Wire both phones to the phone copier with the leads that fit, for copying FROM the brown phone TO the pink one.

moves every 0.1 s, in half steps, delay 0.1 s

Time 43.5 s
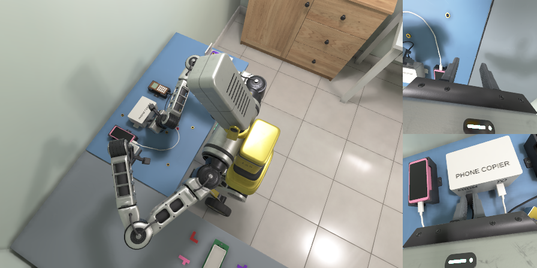C568 R433780381440573532547500588015e493729429 L429749315500600500452500412048e449712248

R493500505
R490498506
R486498508
R482498510
R482498510
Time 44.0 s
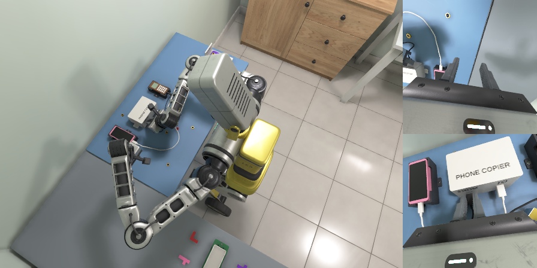C568 R432780381441574532547500588015e493728429 L430749315499600500452500412048e449712248

R481498512
hold
R488498507
R492498506
R495498504
R498498501
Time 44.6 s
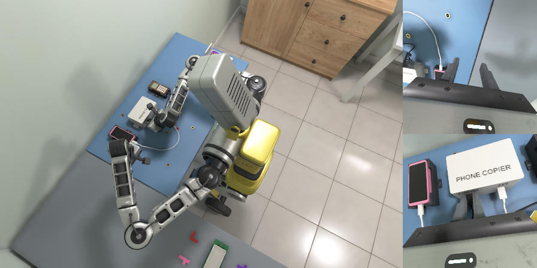C568 R431780382441574532547500588015e493728429 L430749315499600500452500412048e449712248

R502498499
hold
R502498499
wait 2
R502498499500502500517
hold
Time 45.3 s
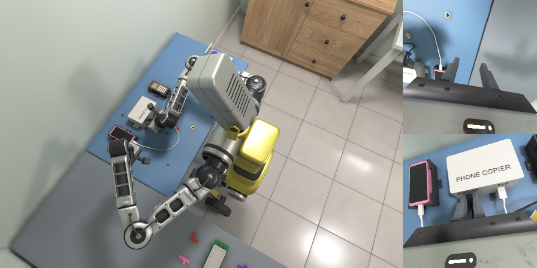C568 R431780382440573532547500588015e493729429 L429749315500600500452500412048e449712248

hold
hold
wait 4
R500502500
hold
hold
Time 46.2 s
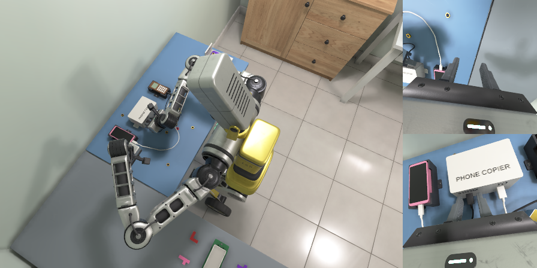C568 R431780382440573533548500588032e493729429 L429749315500600500452500412048e449712248

hold
R507486497
R515470494
R529448497
R544432506500500500509
R555430527
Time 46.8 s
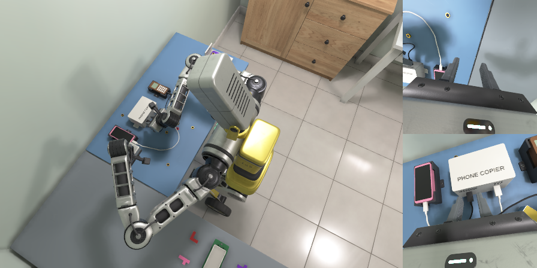C568 R434776381440573533548500588032e493726430 L429749315500600500452500412048e449712248

R562436544502500499512
R564444555
R566448559e554456562
R564452560e560456561
R560456555e563468556
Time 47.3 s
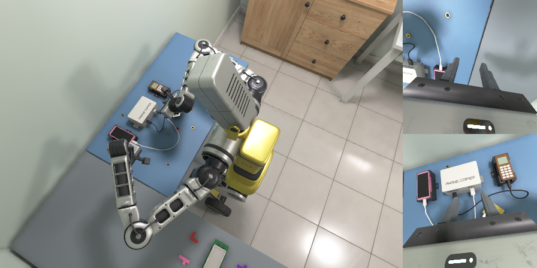C568 R452757393440573533548500588049e503716444 L429749315500600500452500412048e449712248

R544468544e552480541
R529480529
R514490514
hold
hold
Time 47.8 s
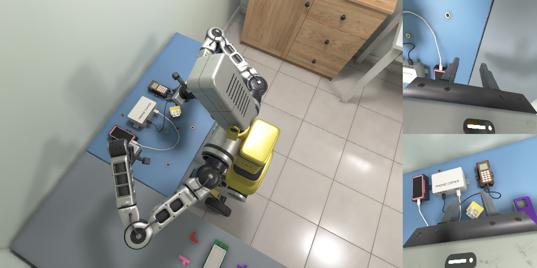C568 R462749402440573533548500588049e515711454 L429749315500600500452500412048e449713248

hold
hold
hold
hold
hold
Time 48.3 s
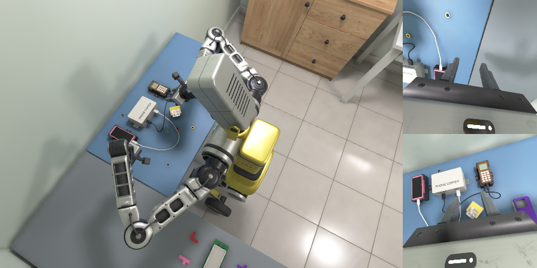C568 R462749402440573533548500588049e515711454 L429749315500600500452500412048e449713248

hold
hold
hold
hold
hold
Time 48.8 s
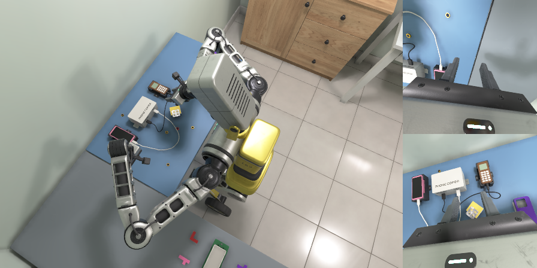C568 R462749402440573533548500588049e515711454 L429749315500600500452500412048e449713248

done
